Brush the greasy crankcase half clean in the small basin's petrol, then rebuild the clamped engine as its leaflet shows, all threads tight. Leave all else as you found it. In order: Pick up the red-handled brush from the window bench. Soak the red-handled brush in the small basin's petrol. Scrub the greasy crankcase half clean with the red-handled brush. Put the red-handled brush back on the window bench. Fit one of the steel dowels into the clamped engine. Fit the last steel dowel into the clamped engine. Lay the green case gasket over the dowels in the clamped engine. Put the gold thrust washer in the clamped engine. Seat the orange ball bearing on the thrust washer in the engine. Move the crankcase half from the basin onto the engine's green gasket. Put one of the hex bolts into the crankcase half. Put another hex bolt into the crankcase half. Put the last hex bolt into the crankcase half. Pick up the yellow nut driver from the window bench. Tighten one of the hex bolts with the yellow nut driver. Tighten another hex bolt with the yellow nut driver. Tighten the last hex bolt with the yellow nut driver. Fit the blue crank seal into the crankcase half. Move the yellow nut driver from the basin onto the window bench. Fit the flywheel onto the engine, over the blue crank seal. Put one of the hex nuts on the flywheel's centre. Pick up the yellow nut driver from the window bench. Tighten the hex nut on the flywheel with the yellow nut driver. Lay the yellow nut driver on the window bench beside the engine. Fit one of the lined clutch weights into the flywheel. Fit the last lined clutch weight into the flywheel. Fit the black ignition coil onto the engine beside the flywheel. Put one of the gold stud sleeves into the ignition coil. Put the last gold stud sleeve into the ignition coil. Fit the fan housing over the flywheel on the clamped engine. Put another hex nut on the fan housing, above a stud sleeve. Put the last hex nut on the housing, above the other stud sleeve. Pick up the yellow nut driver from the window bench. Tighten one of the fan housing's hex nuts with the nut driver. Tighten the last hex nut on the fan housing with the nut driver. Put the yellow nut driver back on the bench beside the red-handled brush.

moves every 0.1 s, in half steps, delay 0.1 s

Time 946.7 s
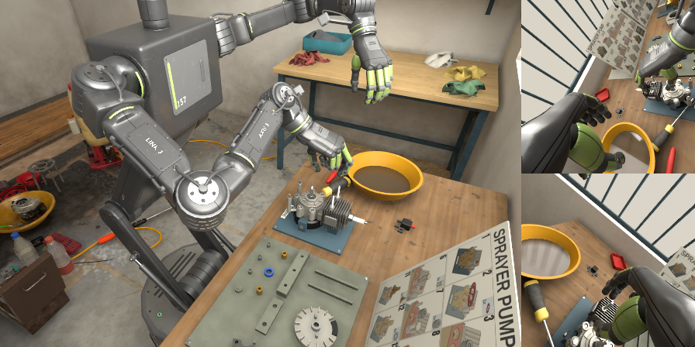C537 R543622424514599504591488461042t515518624i524575626m506575625r490540566l479539559e472598363 L568588457500600500473500596058t515489624i521417626m504417625r487416622l472414609e535553548

R524548579499556512500e565494627 L541492534500516498500
R520564562501556512500e551482610 L518494516
R514572542501550510500e535480588
R506566521501536506500e520484556
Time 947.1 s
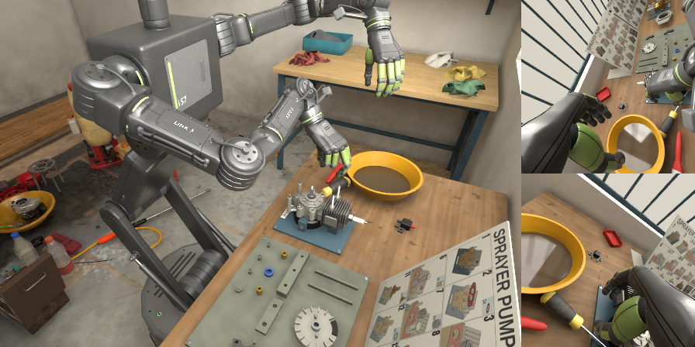C537 R549636440504600500568497427042t515518624i524575626m506575625r490540566l479539559e487598390 L576587463501600499482501598058t515489624i521417626m504417625r487416622l472414609e534555550

R501548506502522502500e511486529
R498526500e505494513
hold
hold
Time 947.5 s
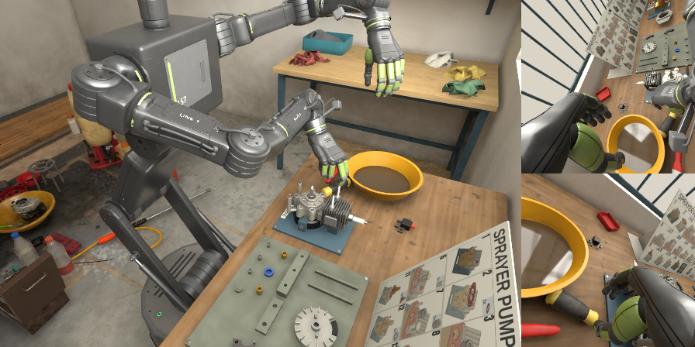C537 R549645442502600500557499418042t515518624i524575626m506575625r490540566l479539559e490595398 L576587463501600499482501598058t515489624i521417626m504417625r487416622l472414609e534555550

R496514504502498500500 Le502512496
R491532507
R491540505500498502500
R496536504500498500500
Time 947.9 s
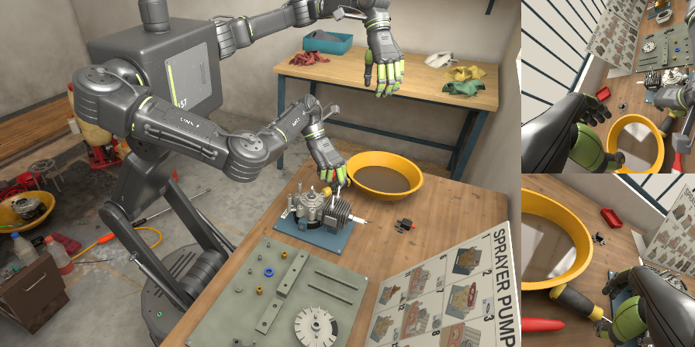C537 R549650443501600501557500418042t515518624i524575626m506575625r490540566l479539559e490598398 L576587463501600499482501598058t515489624i521417626m504417625r487416622l472414609e534556549

R496534502
R496528500
R498514500
hold
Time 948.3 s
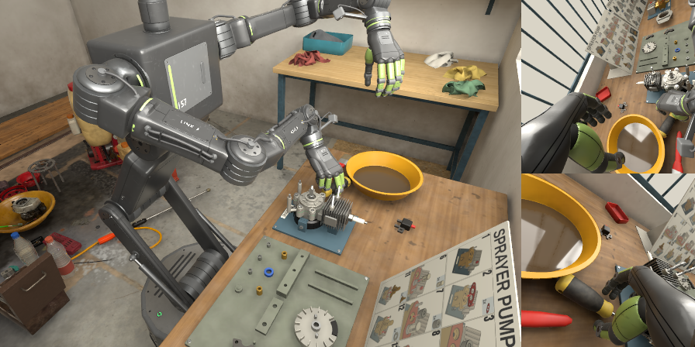C537 R549657443501600501558500418042t515518624i524575626m506575625r490540566l479539559e488602400 L576587463501600499482501598058t515489624i521417626m504417625r487416622l472414609e534556549

R496498500
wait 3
R498500498
R498502498
hold
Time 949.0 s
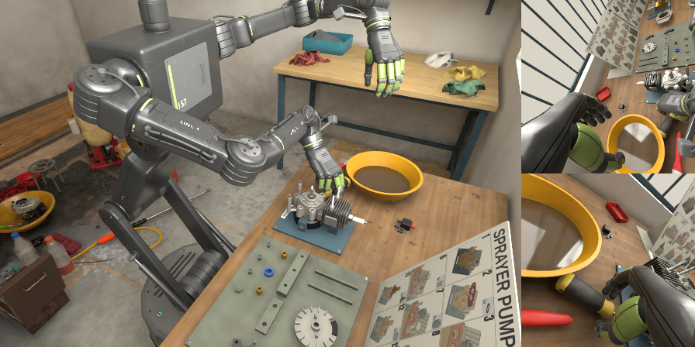C537 R548657443501600501558500418042t515518624i524575626m506575625r490540566l479539559e488602400 L576587463501600499482501598058t515489624i521417626m504417625r487416622l472414609e534556549

hold
hold
Rt500504500i500495500m500495500
hold
Rt500504500i500495500m500495500
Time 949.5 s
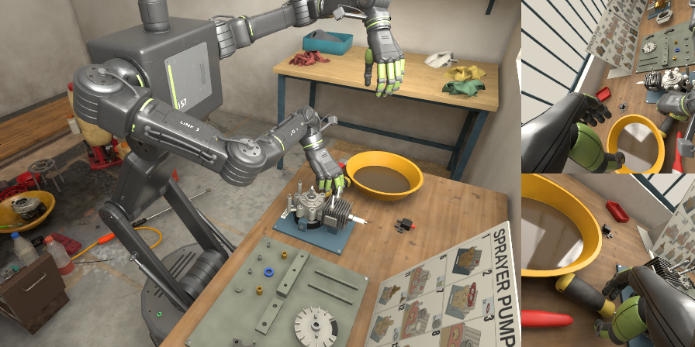C537 R548658443501600501558500418037t515520624i524572626m506573625r490540566l479539559e488602400 L576587463501600499482501598058t515489624i521417626m504417625r487416622l472414609e534556549

Rt500504500i500494500m500495500
Rt500504500i500495500m500495500
Rt500504500i500494500m500495500
Rt500504500i500494500m500495500
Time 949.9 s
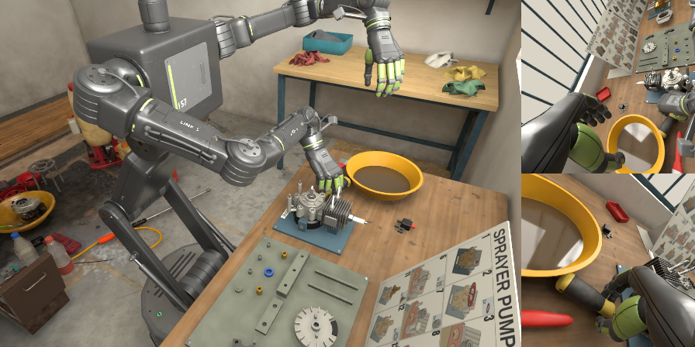C537 R548658443501600501558500418026t515525624i524565626m506566625r490540566l479539559e488602400 L576587463501600499482501598058t515489624i521417626m504417625r487416622l472414609e534556549

Rt500504500i500494500m500495500
Rt500501500i500499500m500497500
Rt500510498i499495498m500496498r500500499
Rt502521494i498490496m499491496r500500497l500500497
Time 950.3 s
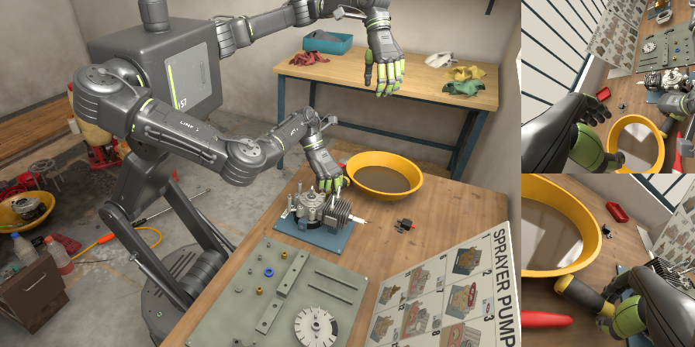C537 R549658443501600501558500418021t515526625i524562626m506563626r490540566l479539559e488602400 L576587463501600499482501598058t515489624i521417626m504417625r487416622l472414609e534556549

Rt503529490i498486495m499488494
Rr500500497
Rt503528489i498485495m500486494r500500497l501501498
Rr500500497l501501498
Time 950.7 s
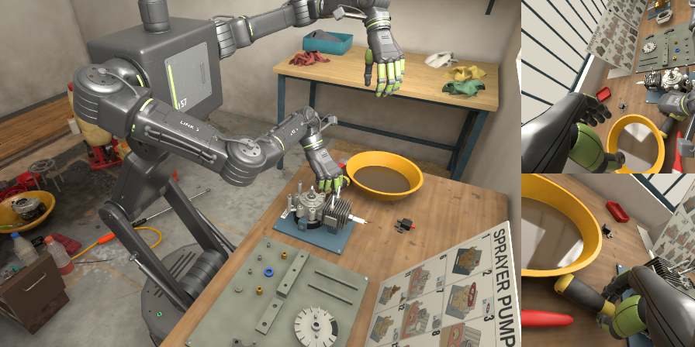C537 R548658443501600501558500418018t516529624i524561625m506562625r490540562l479540556e488602400 L576587463501600499482501598058t515489624i521417626m504417625r487416622l472414609e534556549

Rr500500497l500501498
hold
R494496499r500501497l500500498
R490494501500504500500
R484492502500510500500l500501498
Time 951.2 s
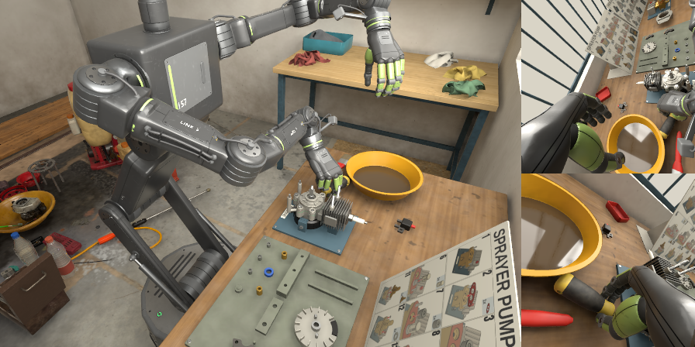C537 R548658443501600501558500418017t516529624i525561626m507562625r491540558l479541553e488602400 L576587463501600499482501598058t515489624i521417626m504417625r487416622l472414609e534556549

R478490504500516500500r499501499
R476490504500520500500
R473490505500520500500
R475486506500518500500r500502499l500500499
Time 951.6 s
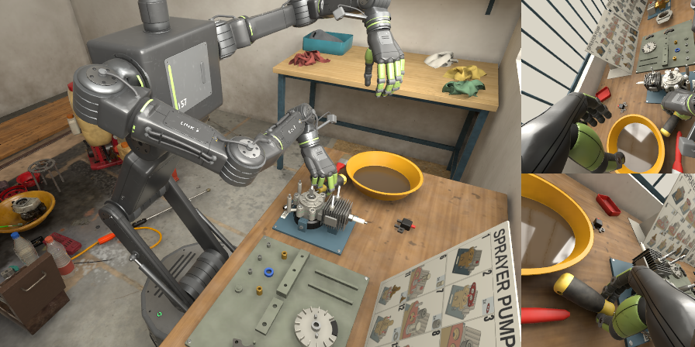C537 R544657444501600501548500412017t516529624i525561626m507562625r490541557l478542552e487604402 L576587463501600499482501598058t515489624i521417626m504417625r487416622l472414609e534556549

R479478504500516500500e507490509
R484468502500512500500e514474501
R488460499500508500500e517464496
R492450499500506500500e517460496
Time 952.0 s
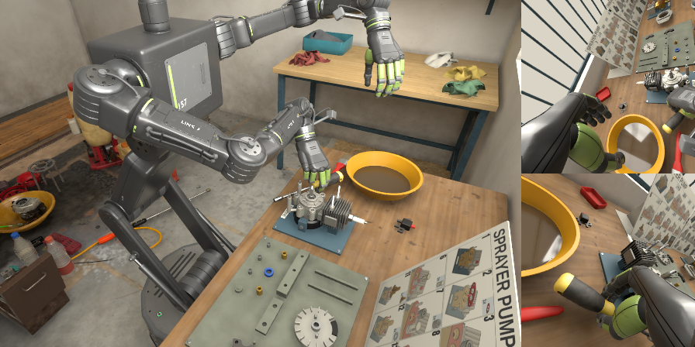C537 R540652445502600501537501407017t516529624i525561626m507562625r490543556l478542551e489602403 L576587463501600500482501598058t515489624i521417626m504417625r487416622l472414609e534556549

R494442497e521446494
R496436500e523432492
R496434498e521428494
R496434498500502500500e517428496
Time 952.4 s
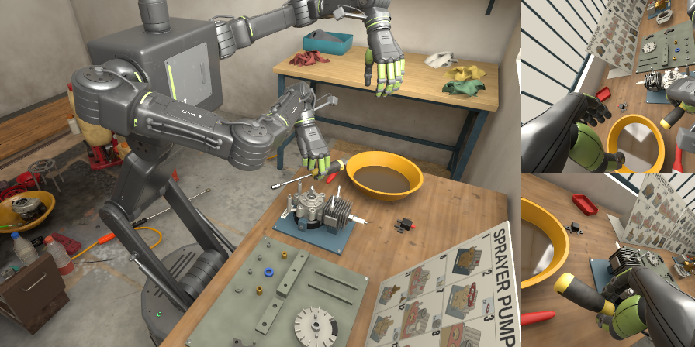C537 R539641445502600501535501406017t516529624i525561626m507562625r490543556l478542551e493590401 L576587463501600499482501598058t515489624i521417626m504417625r487416622l472414609e534556549

R496438498e512436499
R496454500e508456503
R498478500e504480504
hold
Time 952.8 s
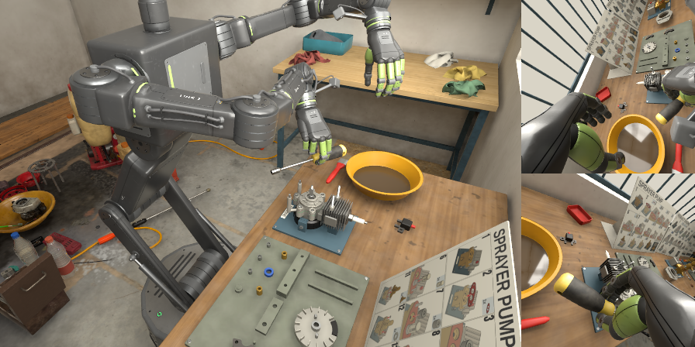C537 R539629445502600501534500406017t516529624i525561626m507562625r490543556l478542551e495577399 L576587463501600499482501598058t515489624i521417626m504417625r487416622l472414609e534556549

hold
R496498498
hold
hold
hold
